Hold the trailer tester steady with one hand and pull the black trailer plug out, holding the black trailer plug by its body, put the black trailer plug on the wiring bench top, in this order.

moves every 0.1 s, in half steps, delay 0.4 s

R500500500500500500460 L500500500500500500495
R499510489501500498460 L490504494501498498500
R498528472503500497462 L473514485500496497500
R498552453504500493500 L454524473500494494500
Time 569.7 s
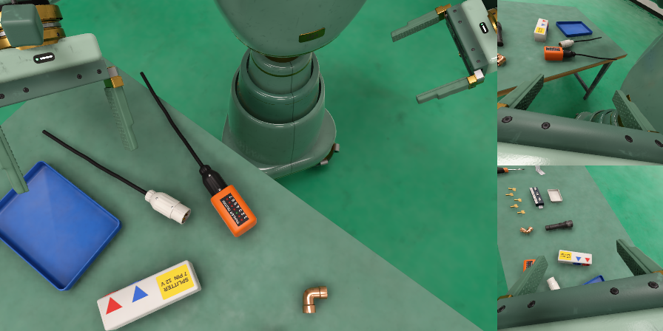C569 R455599282520565427427460445110e400613351 L564637341412545482478495597110e649639407

R502574443506502490500 L442532463502490491500
R505590449506502490500e540586487 L435536459502488491500
R513598464506502490500e544596498 L435536459502488491500
R520602486506502490500e542594513 L435536459502488491500
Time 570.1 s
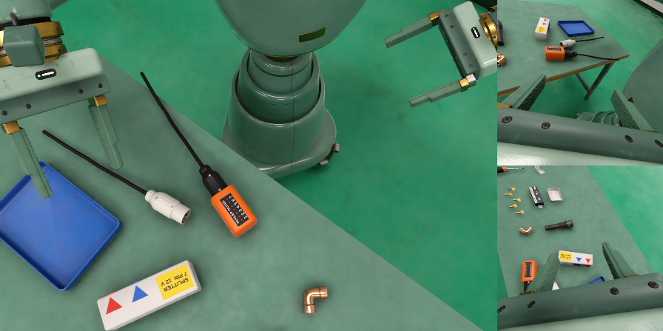C569 R455605277521566428426463444064e402619349 L559640338414546480475495597105e646641403

R526602507506502490500e538590530 L435536459502488491500
R529600525505502491500e534584543 L435538459501488490500
R534594540506502490500e532578554 L436538460501488490500
R536588553506500490500e531570562 L436538460501488490500
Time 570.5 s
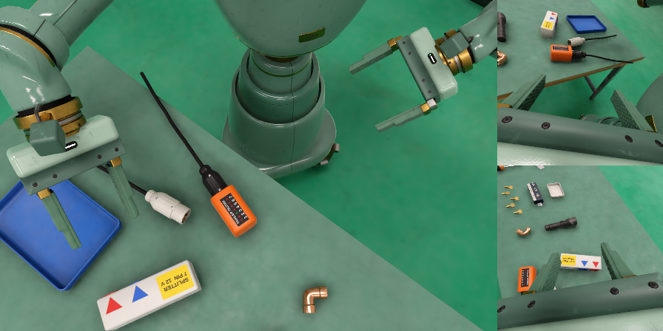C569 R458625269526568431422472443064e411637349 L546647329418552475467495594105e638645391

R537582561506500490500e530564569 L436538460501488490500
R537578567508502491500e532558576 L436540460502488491500
R539574571508502491500e535552581 L438542459502488491500
R539572574508500491500e539548589 L439542460501488490500
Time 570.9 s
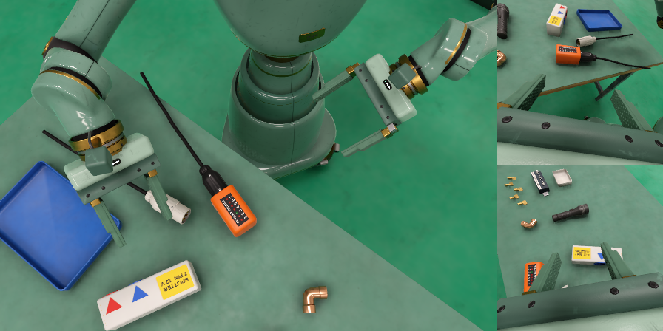C569 R464643275530568433420479443064e416650356 L534654321423557470460496592105e629647383

R538572575506500490500e542542598 L439544460501488490500
R536570574508500488500e545534603 L442546460502488491500
R536572571509500489500e540522604 L443548461502488491500
R530568557507502492500e517502587 L452544466501490493500
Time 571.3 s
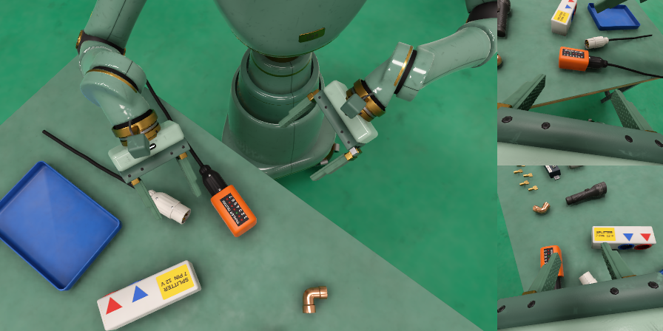C569 R472660289534569436419488443064e423663372 L520663313430562465453497588105e616649374

R521558537505502494500e494488561 L464536474500492494500
R513538519504500495500e487488531 L479524484501494496500
R505516507
hold
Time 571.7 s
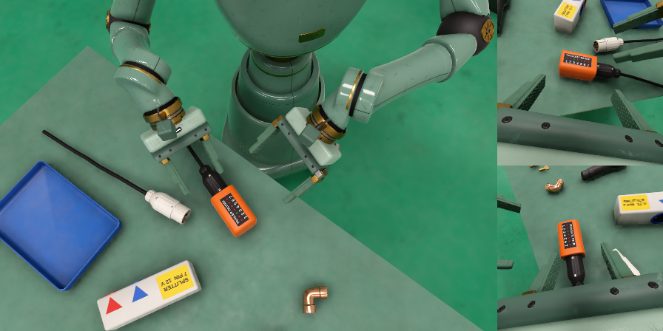C569 R479675304539570440418497443064e433671394 L508673304437567461446499584105e601651368

hold
R500504500 L498502499
R501526498500498500500e482488503 L491510492498498499500
R504548495500496500500e465478501 L481520486
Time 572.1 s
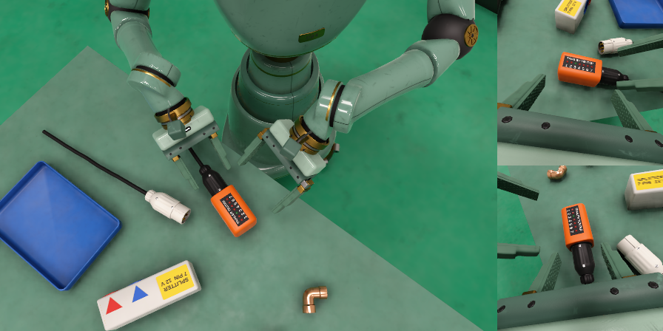C569 R481681308540570441417500444064e432669402 L504677302440568459444500583105e594651367

R502552494e463478497 L473526482500498500500e470498492
R502544494e473484495 L473530479e471492488
R503530497e481488494 L476528479e472490489
R501518498e484490494 L478524483e474490490
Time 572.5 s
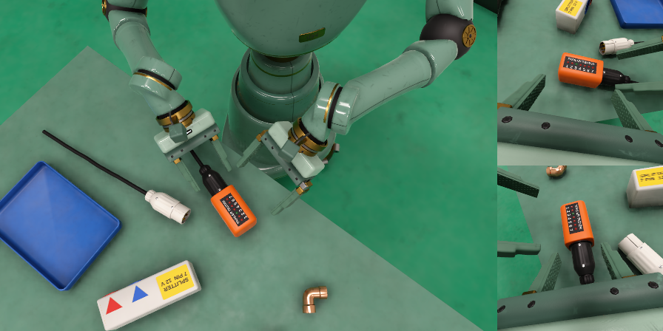C569 R482685307541570441418500443064e431668402 L503678300440568458443500582105e593651367

R500508500e484490494 L482518490e484490491
R500504500e484490494 L491510492e491490492
L495504496e495494496
hold
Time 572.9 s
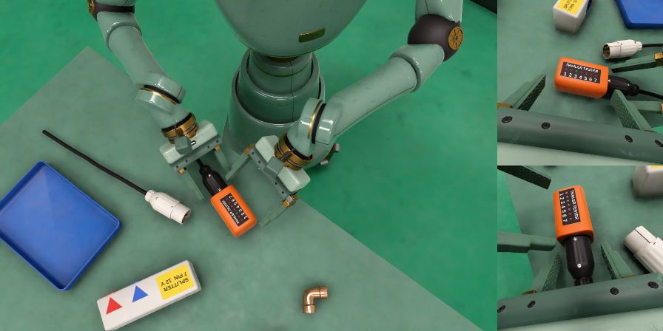C569 R482694306541570441418500442064e424664401 L497685296440568458442500582105e585649364

hold
hold
R500498500500500500460 L502500501500500500460
R500498500500500500460 L502500501500500500460
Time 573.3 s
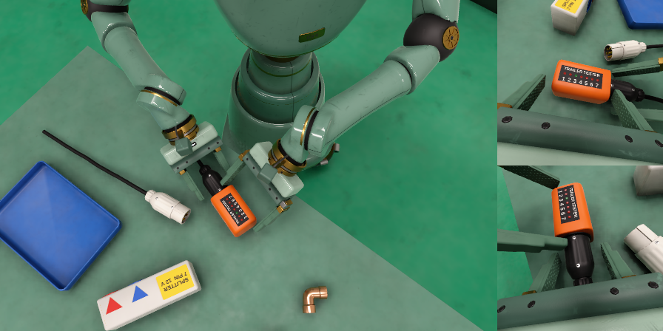C569 R482694306541570442418500442064e422663400 L495687295440568458442500582105e583648363

R500498500500500500460 L502500501500500500460
R499500502500500500490 L502500501500500500490
R499500502498500499490 L502500501500500500490
R499500502498500499490 L500500500500500500490
hold
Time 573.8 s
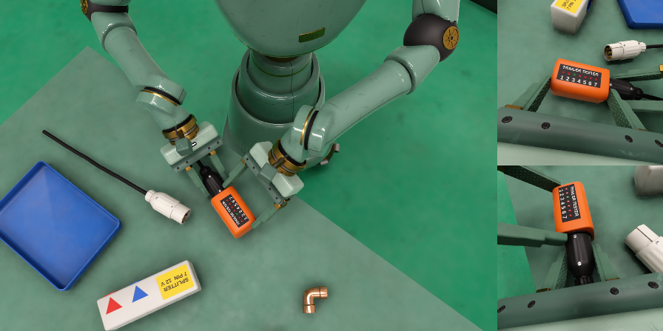C569 R483694306542570442418500442039e422663399 L495687295440568458442500582089e584648363

hold
hold
hold
R495498506502500501500e490492499 L503502497
R492498512e479482497 L504502495
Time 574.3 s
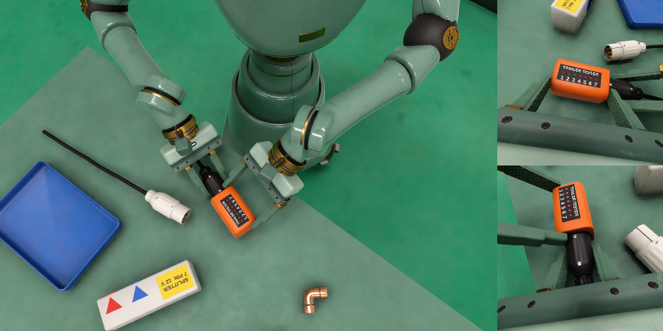C569 R482694306542569441419500442038e422663400 L495687295440568458442500582089e583648363

R490498512502494501500e463470491 L507502492498502499500
R490498512502490501500e456464486 L509504489
R492500512502502501500e477480499 L510504488497496497500
R498500514502512501500e496496510 L515504489497494497500
R495500512502502501500e472474489 L513502488497494497500
R491500508502486501500e442446466 L513502485498496496500
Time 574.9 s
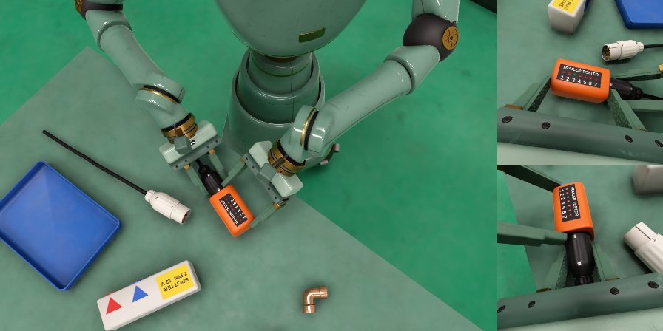C569 R482694307542570442419500442039e418660399 L494687295439568459444499583089e583648363

R492500509502496501500e469470487 L512504486498494496500
R497500513503512503500 L513504488497492497500
R497500513503502503500e489486498 L515502489497496497500
R492500509502486501500e452450469 L513502485498498496500
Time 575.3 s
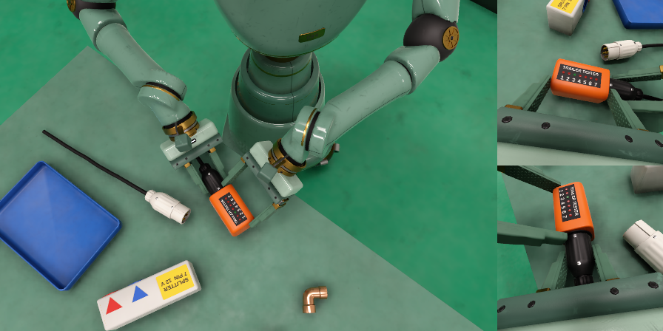C569 R482694307540569441417500444038e415658397 L494687295438567460444498583089e584648363

R491500508502496501500 L512504484497494497500
R497500513503512503500 L513504488497492497500
R497500513503502503500 L516502488497494497500
R492500509503486500500e461454474 L515504486498496496500
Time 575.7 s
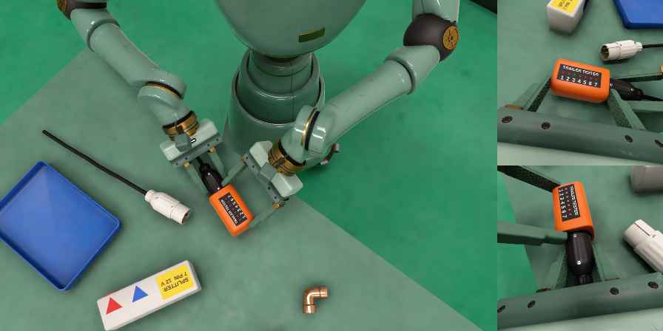C569 R482694308540570441417500444039e412655395 L495687295438568460444498583089e583648363

R492502509503496500500e472466486
R495502515502512501500e505504515 L513504488495494496500
R495500515503502503500e493492505 L515504489497494497500
R492500509503486503500 L513502485497496497500
